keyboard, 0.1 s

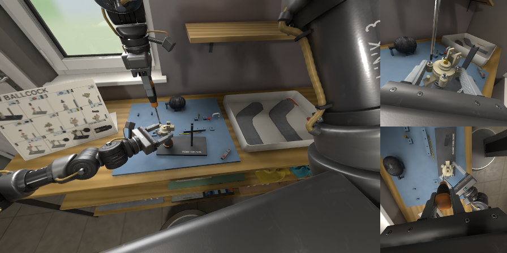R -133 242 369, 2 100 0, 17 -1 -99, 28. L -112 433 347, 70 22 68, 70 0 -72, 72. Base. Head -16 50. Camera 1399, 0 76 65, 100 0 0

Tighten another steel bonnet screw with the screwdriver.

R> f1 k1 q12 x28 L> x10
